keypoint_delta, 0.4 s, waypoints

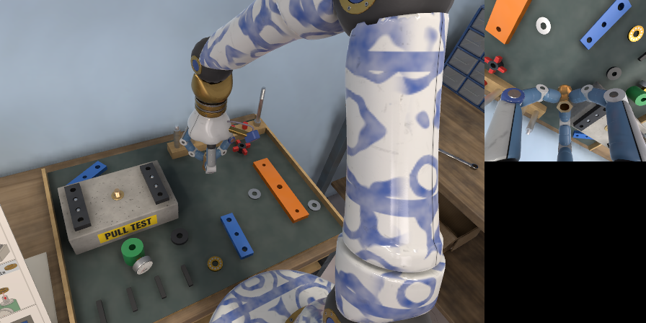R -14 546 505, 0 100 0, -77 0 -64, 14, tips 0 -16 131, 13 7 132, -13 7 132. Base. Camera 1453, 8 73 68, 99 -11 0

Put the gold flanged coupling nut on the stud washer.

R401490460478500497518500503t500506496i492494495m510496494
